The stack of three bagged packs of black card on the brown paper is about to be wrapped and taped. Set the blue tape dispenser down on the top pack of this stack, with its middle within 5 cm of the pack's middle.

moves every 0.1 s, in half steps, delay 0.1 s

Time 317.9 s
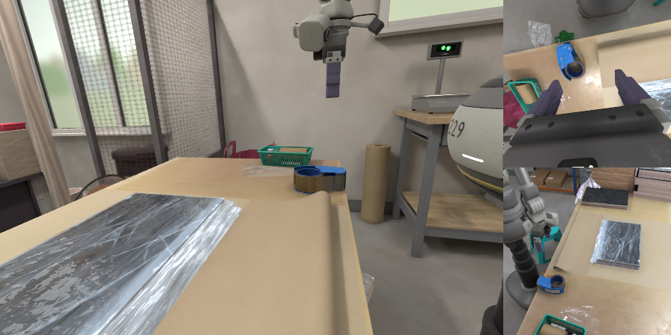C517 R550505403500600500471500404094e576374368

hold
R500504500
R500516500e500516500
R500532500e500532500
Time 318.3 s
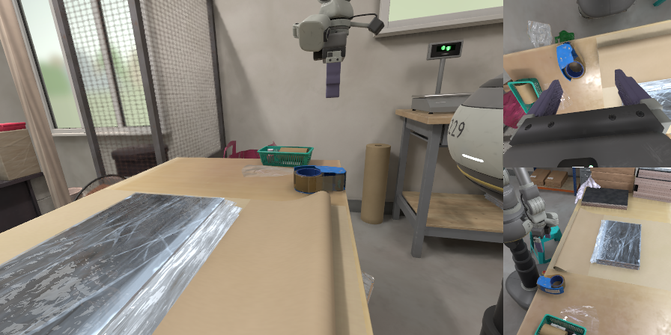C517 R550505403500600500471500404094e576374368

R500548500e500548500
R500558500e496556504
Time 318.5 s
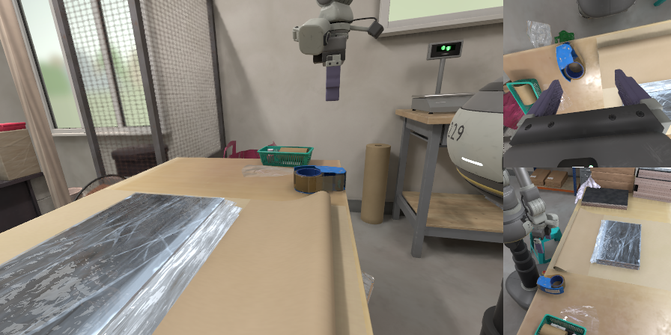C517 R549508403500600500471500404094e575377368

R500560500e496556504
R500554500e499552501
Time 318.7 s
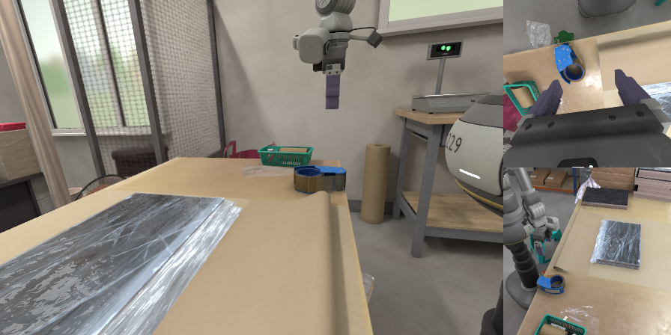C517 R550513403500600500471500404094e575381368

R500550500e500550500
R501548499e500550500
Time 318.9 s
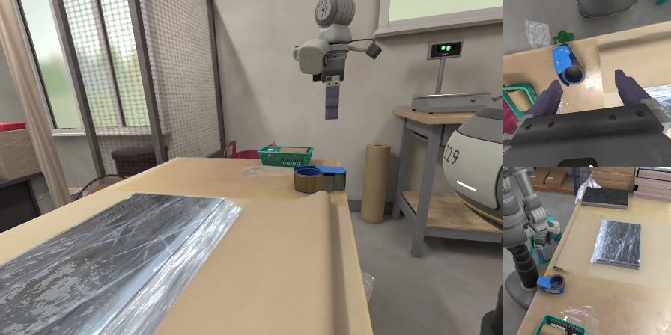C517 R549518403500600500471500404094e575387369

R500550500e500550500
R500548500e501550499
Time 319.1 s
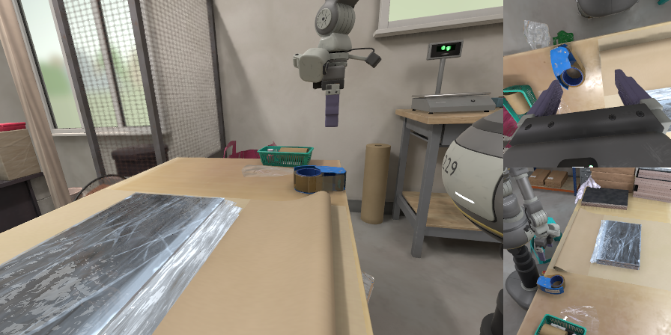C517 R550523403500600500471500404094e575391369

R500546500e503548497
R500538500e507544493
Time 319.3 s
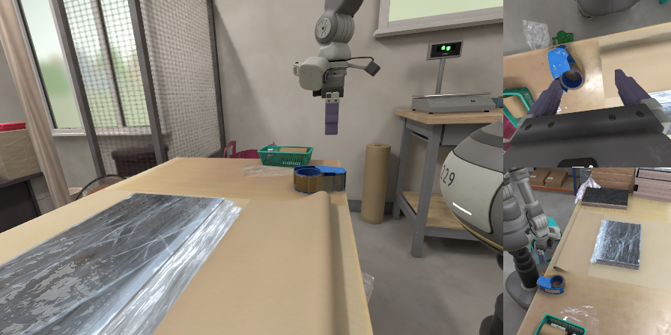C517 R550527403500600500471500404094e575396369

R500522500e507528493
hold
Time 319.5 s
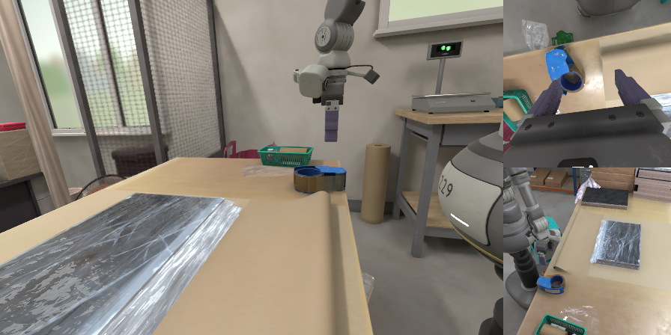C517 R549531403500600500471500404094e575400368

R501500499
hold
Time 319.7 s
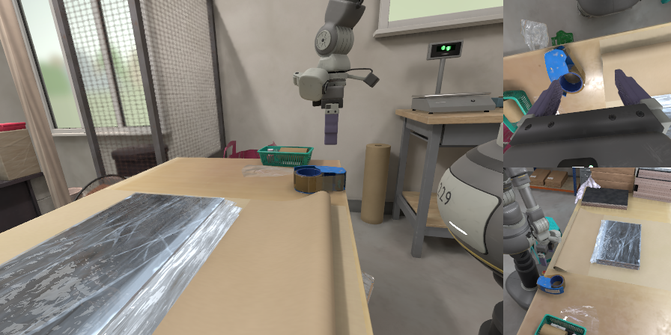C517 R549532403500600500471500404094e576401368

hold
hold
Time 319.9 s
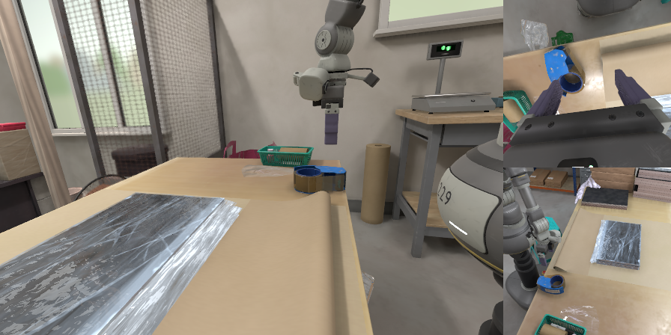C517 R550532403500600500471500404094e576401368

R500502511501498504466
R500504523503494511500
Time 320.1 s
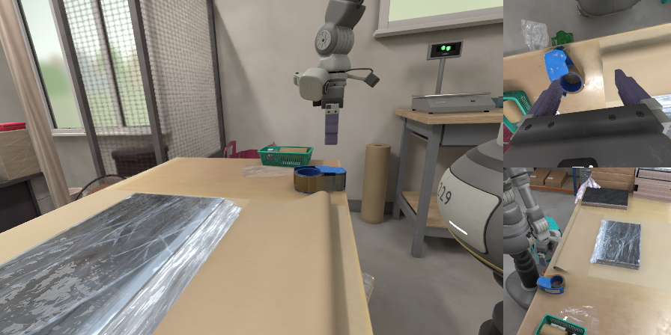C517 R550532403500600500471500404094e576401368

R499506540505490523500
R501508550507486530500
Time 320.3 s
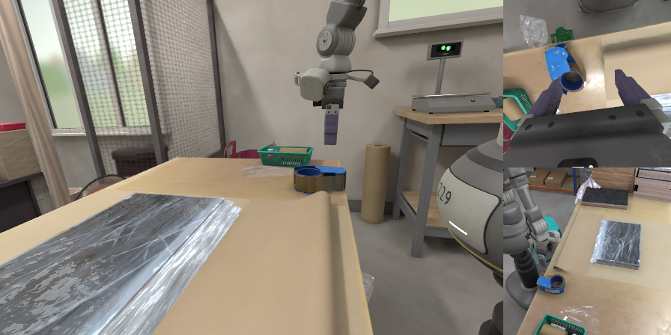C517 R549533405496600501473500404094e577402369

R499508559508484534500
R499510565508480534500
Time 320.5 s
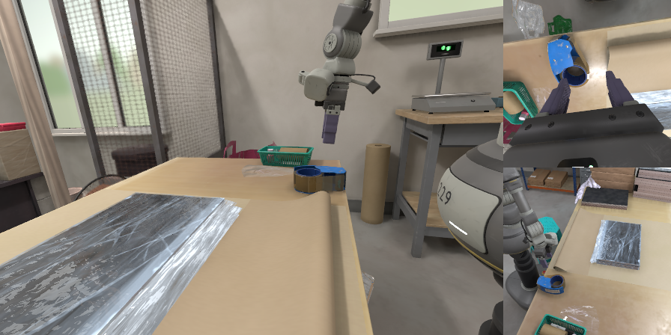C517 R549534410487599503478500403060e582402374

R499512571505476534500
R499518576504472533500
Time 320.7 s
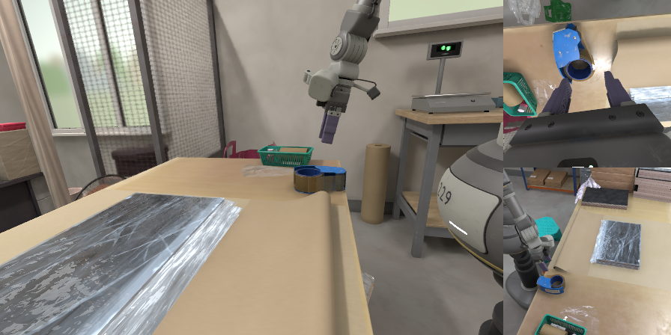C517 R549535416477597504484500401060e591404381

R497528583501470527500
R495538583501470521500
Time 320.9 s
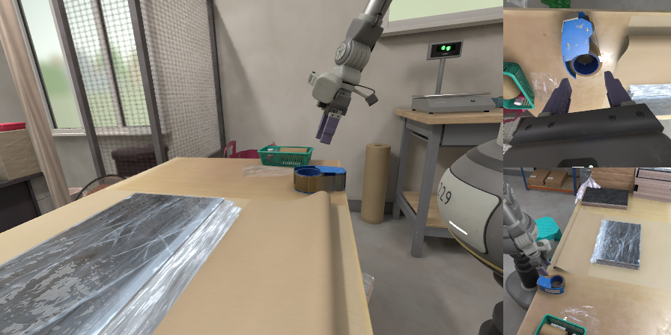C517 R549537423467594502493500400060e600409389

R488546565501474513500
R487546541501482507500
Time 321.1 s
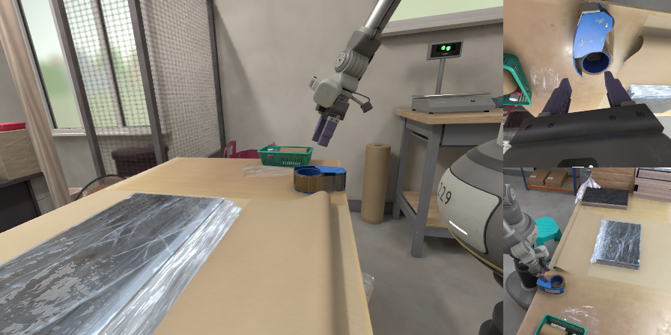C517 R549540430462592499502500400060e607416396

R488532517501490504500
hold
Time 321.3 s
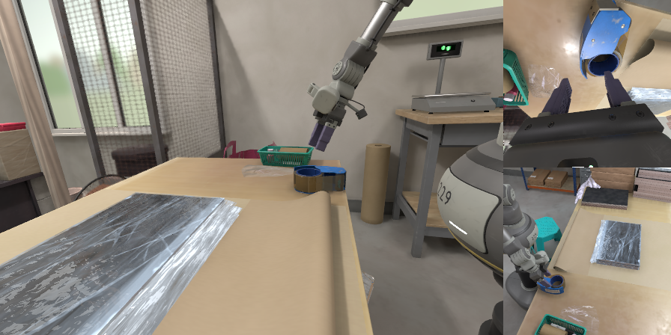C517 R547544434461592497508500400060e609422401

hold
R500498500500500500500
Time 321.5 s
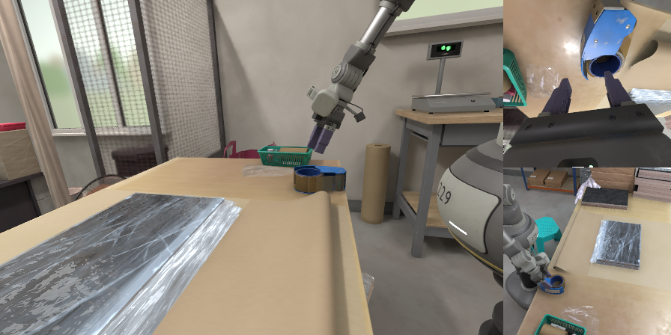C517 R547545434460592497509500400060e610424403

hold
R500500500
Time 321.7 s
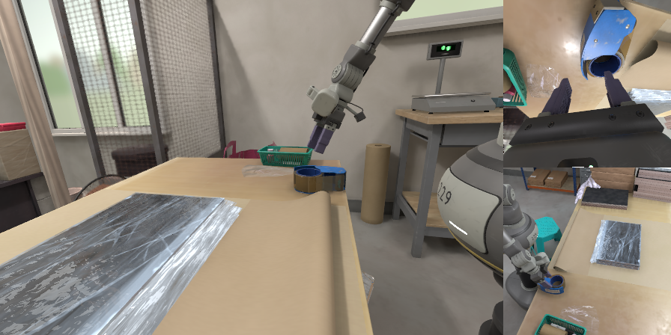C517 R547545434460592496509500400060e610424403

R499502499
R492520497
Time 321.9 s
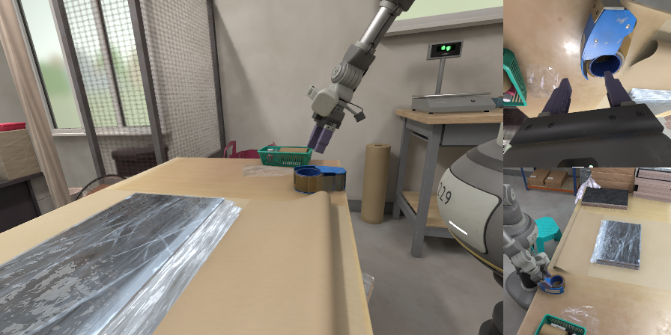C517 R547545434460592496509500400060e610424403

R483540497
R469566497500498500500
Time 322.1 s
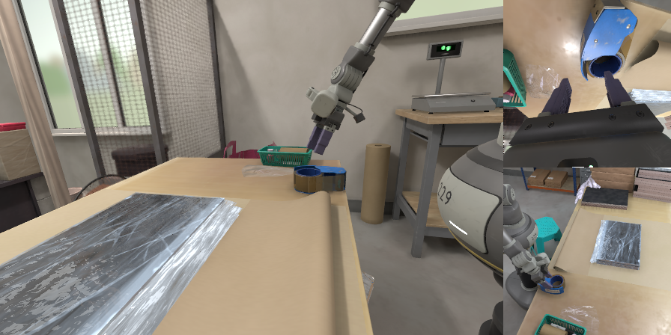C517 R546547434460592496509500400060e609425403

R463582497
R463582494
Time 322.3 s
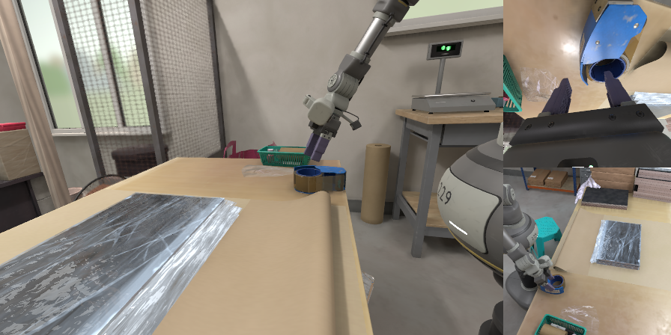C517 R543553434460592496510500400060e607429406

R470570495
R476552498
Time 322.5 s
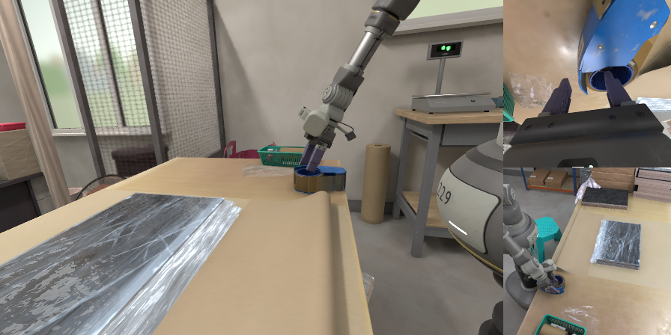C517 R540561433460592496510499400060e603436409

R482540498
R489524500
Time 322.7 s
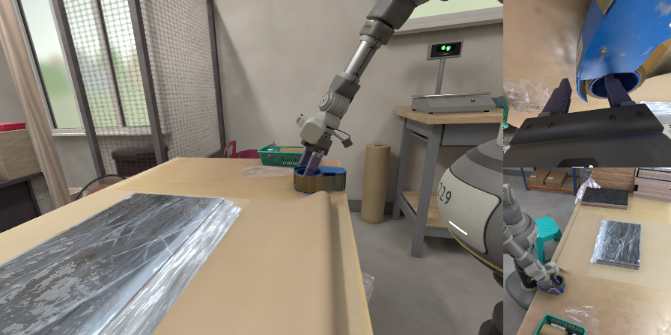C517 R538566433460592496510500400060e601440411

hold
hold
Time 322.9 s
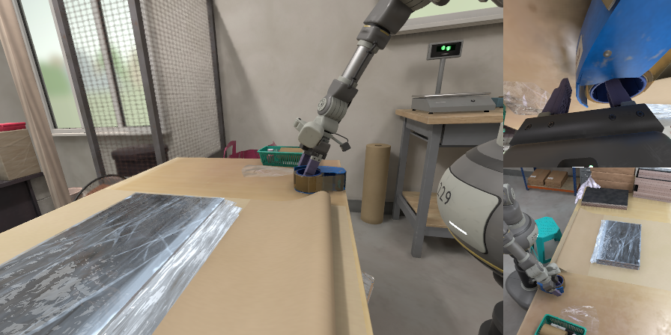C517 R537568433460592496510500400060e599443412

hold
R501500499500500500460
R501500499500500500460
R500500500500500500460
